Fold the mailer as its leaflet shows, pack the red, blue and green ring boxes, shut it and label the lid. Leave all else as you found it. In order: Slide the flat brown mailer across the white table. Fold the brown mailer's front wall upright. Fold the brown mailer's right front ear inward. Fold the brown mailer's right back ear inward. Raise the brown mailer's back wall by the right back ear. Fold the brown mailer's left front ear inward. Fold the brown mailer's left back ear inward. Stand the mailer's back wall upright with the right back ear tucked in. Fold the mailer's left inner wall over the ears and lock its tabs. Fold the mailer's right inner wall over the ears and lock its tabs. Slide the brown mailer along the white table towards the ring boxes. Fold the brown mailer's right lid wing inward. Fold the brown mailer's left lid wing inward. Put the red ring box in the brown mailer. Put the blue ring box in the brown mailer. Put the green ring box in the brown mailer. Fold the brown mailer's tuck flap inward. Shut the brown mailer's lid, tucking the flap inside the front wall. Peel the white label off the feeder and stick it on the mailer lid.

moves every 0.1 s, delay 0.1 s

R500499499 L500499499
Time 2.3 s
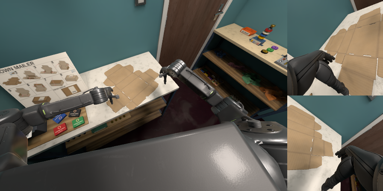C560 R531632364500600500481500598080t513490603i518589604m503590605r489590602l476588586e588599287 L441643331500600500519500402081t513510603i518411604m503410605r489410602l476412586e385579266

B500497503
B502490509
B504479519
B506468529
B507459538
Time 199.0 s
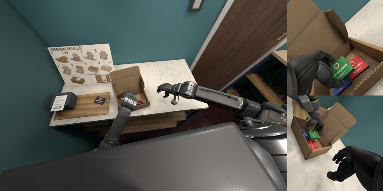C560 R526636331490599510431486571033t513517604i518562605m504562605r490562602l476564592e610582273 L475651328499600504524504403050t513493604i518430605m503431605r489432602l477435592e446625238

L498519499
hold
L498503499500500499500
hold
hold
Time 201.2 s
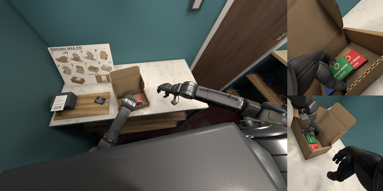C560 R526636331490599510431486571033t513517604i518562605m504562605r490562602l476564592e610582274 L474660329500600500524500403066t513500604i518422606m503422605r489423602l476423591e444624239

L499490499501501500500
L499475498503502501500
L500460496505504501500
L502451493507504502500
L506450484510505502500
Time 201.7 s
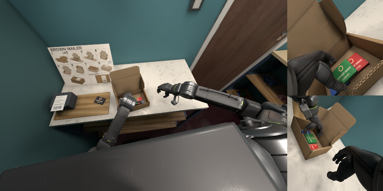C560 R526636331490599510431486571033t513517604i518562605m504562605r490562602l476564592e610582273 L474652328500600503522503402069t512502604i518420605m503420605r489420602l476419590e444625238

L511454470513505503500
L513465466513505502500
L509478473
hold
hold
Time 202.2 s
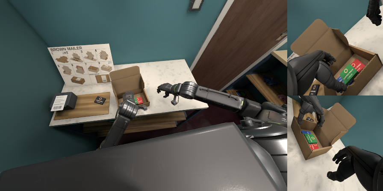C560 R526636331490599510431486571033t513517604i518562605m504562605r490562602l476564592e610582274 L477638320497598517516518403069t512502604i518420605m503420605r489420602l476419590e442625231

L500499499501500500500
L500500499
hold
hold
Rt500501500i500501500r500498500l500497500 L495481495508501501500t500494500i500505500m500506500r501506500l501505502
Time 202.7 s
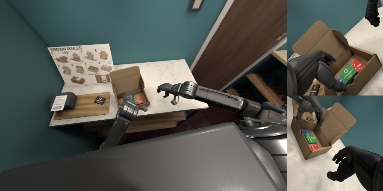C560 R526636331490599510431486571033t513517604i518562605m504562605r490562602l476564592e610582274 L478637319497598519516519403069t512502604i518420605m503420605r489420602l476419590e442625230

Rt501511498i499496499m500498499 L491462492515502502500t500488500i500511500m500511500r501512500l501511502e485499491
Rt500502500i500499500m500498500l500499500 L487446489522502503500t500488500i500512500m500512500r500511500e479499487
Rt500507499i500497500l500499500 L485440489524502504500t500490500i500504500m500502500r500504500l500504500e478498489
Rt501517495i500491499m500495499 L484437495524502504500t500499500i500501500m500501500r500501500l499500500e481499497
Rt499500500i500500501m499500500 L483437506522501503500t500497500i500502500m500502500r500501500l500501500e487499511
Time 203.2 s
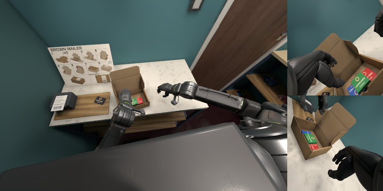C560 R526636331490599510431486571024t513523604i518560605m504560605r490560602l476562592e610582274 L474621317495591540513540409046t513489604i518431605m503430605r490431602l477429592e437625226

Rt499493501i500501500 L484442524516499502500t501484498i500511499m500507499e498499533
R496500498i500504501m500502501 L486450541508498501500t500499500i500502500m500502500e508496553
R480500491502500501500 L488458554502497501500
R461501483504500503500e481530502 L490464561497496500500e529487568
R445501476505499504500 L490475563494496499500e534484562
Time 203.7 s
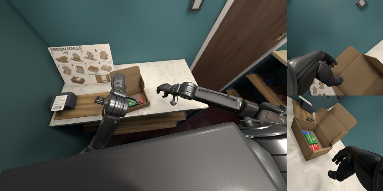C560 R523636330489599510431485571027t512520604i518560605m503560605r490560602l476561592e610583274 L468601331492584553512554417040t513486604i518434605m503433605r490432602l477431592e436624239

R439501474505500504500 L490487560492497498500e530482553
R440508475503502502500 L492508546492498498500e508487536
R445516478499505499500 L493527529493499499500e493494516
R456527484495508495500 L495539513e487502497
R468534489491510492500 L497540502e489506485
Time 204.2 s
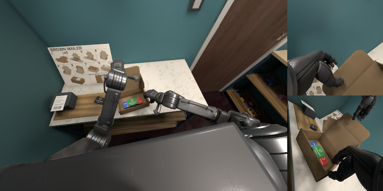C560 R501639321487598514433481572028t512519604i518560605m504560605r490560602l476561592e595601273 L465601350491589544516545412043t513488604i518433605m503433605r490432602l477431592e444619258

R481538494490509491500 L499529498499500499500
R491538496491507492500 L500516497
R497528498
R499516499497502497500
R500506499499501499500
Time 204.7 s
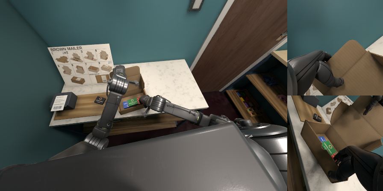C560 R496653319498600504439496579028t512519604i518560605m504560605r490560602l476561592e582612273 L465610350492590543517544412043t512488604i518433605m503433605r490432602l477431592e442620254

R500501499
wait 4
R500498499
hold
hold
R499499499
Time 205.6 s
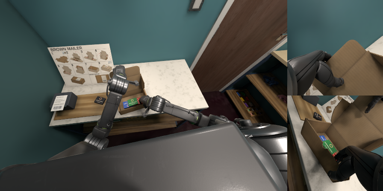C560 R496654319498600503440497580028t512519604i518560605m504560605r490560602l476561592e581612273 L465610350492590543517544412043t512488604i518433605m503433605r490432602l477431592e442620254

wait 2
Rt501505500i500494500m500495500r500496500l501495500 Lt500496500i500505500m500505500r500505500l500505500
hold
Ri500494500m500495500r500496500l500495500 Lt500496500i500505500m500505500r500505500l500505500
Rt500503500i500494500m500495500r500496500l500494500 Lt500496500i500501500m500505500r500505500l500505500
Rt500503500i500494500m500495500r500496500l500495500 Lt500496500i500499500m500505500r500505500l500505500
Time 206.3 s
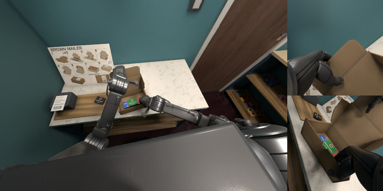C560 R495653319498600503440497580017t513524604i518554606m504555605r490556602l477556592e581612273 L465610350492590543517544412034t513484604i518438606m503438605r490437602l477436592e442620254

Ri500494500m500495500r500496500l500494500 Lt500496500m500505500r500505500l500505500
Rt500503501i500494500m500495500r500496500l500494500 Lt500496500m500505500r500505500l500505500
Rt500503500i500494500m500495500r500496500l500494500 Lt500496500m500505500r500505500l500505500
Rt500504500i500498499m500495500r500496500l500494500 Lt500496500m500505500r500505500l500505500
Rt500506500m500495500r500496500 Lt500496500m500505500r500505500l500505500
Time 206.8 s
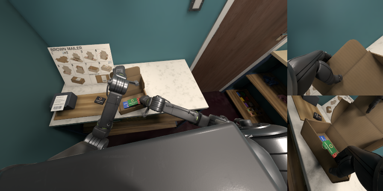C560 R495653319498600503440497580006t513528605i518546606m504547605r490550602l477547592e581612273 L465610350492590543517544412026t513479605i518436606m503445605r490445602l477444592e442620254

Ri500501499m500495500r500496500 Lt500496500m500505500r500505500l500505500
Rt500503499i500496499m500499499r500494500l500497499 Lt500496500m500506500r500505500l500505500
Rt501510496i499492498m500499498r500492500l500496499 Lt500495500m500506500r500505500l500505500
Rt502517492i499488496m500498497 Lt500495500m500506500r500505500l500504500
Rt502520491i499488495m500497498l500499500 Lt500499500i500501500r500503500l500499500
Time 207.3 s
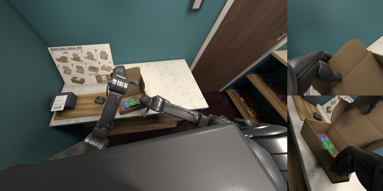C560 R495653319498600503440497580000t513531604i518545606m504542604r489542602l477542592e581612273 L465610350492590543517544412017t513474605i518436606m503454606r490452602l477451592e442620254

Rt502521490i499487494m500497498l499500500 Lt500491497i500506499m500501498r500498500
Rt501517493i499488495m500498500 Lt501483493i500510498m501502497
Rt501513495i499490496m500499500l498500500 Lt502477490i500512497m501504497
hold
Rl497500501 Lt502484493i499506499m500507497r500501500l501503499
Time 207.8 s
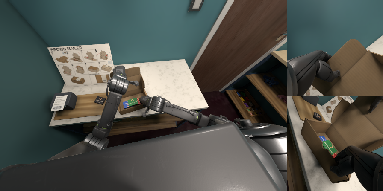C560 R495653319499600503440497580000t513533604i518545606m503542604r490539602l478541591e581612273 L466610350492590543516543411002t513466602i518447603m504455604r489451602l476448592e442620254

R500500499m500498499 Li500503500m500509496l501504499
R500502499 Lt501485494
Rt501514494i499489495 Lt501484494m501510496r500502500l500502500
Rt501516493i499488495 Lt501483493
R500502499t501519492i498487494m501497499 Li500502500m500511495r500502500
Rt501520491i498486494m501497498 Lt501482492m499511494
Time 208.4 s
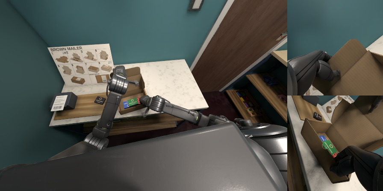C560 R495654320499600503440496580000t513532604i518545605m503541604r490539602l477542593e581612273 L466610350492590543516543411000t514465603i518450603m506456606r489454602l477451592e442620254

Ri499485494m501496498r500499500l498498499 Ll500502500
Rt502520491
hold
L502500494505499501500m497512493
Ri502485493l497500500 L505501484513499502500
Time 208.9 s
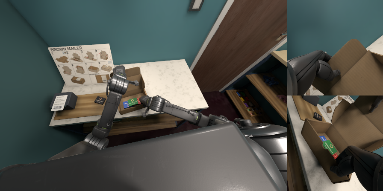C560 R495654320498600503440496580000t513533604i514544605m504541604r490538602l477541592e581612273 L465610350492590542516543411000t514466603i518451603m507457606r490455602l477452592e442620254

L507502479520499504500e487511464
Rl496500501 L506504480525499504500e474508466
Rt500520491i498486493l494501501 L505506486527500505500e465503475
L503507490527500504500t501482492m497513492l500502499e464500482
L502509493528501504500e472499482
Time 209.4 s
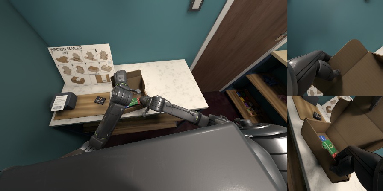C560 R495654320498600504440496580000t515532604i520544606m504541603r490538602l479541592e581612273 L467610345487580559515560422000t514466603i518451603m507457606r490455602l477451592e435623244

L502511494528501504500e483500482
L501513496528501505500e490501484
L501515497527501505500m499513492l499501500e493500490
L499520503527501504500t502484493r501504498e493499501
Rt501519492i500485493l494499500 L496527511526501504500e494496515
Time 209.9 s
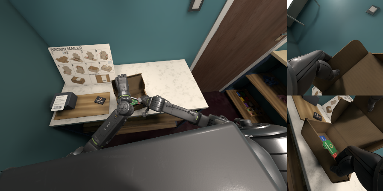C560 R495654320498600504440496580000t513533604i517544605m504541604r490538602l478542593e581612274 L467612344482549585509587452000t514464603i518451603m505455606r489454602l478451591e428623239

L495527514522501503500t502486494m500516490l500502500
L496521511514501502500
Rt501518492i502484493m500495497l495498499 L498514506t502489495m501518490
Lm500517491
L500505500t502487494
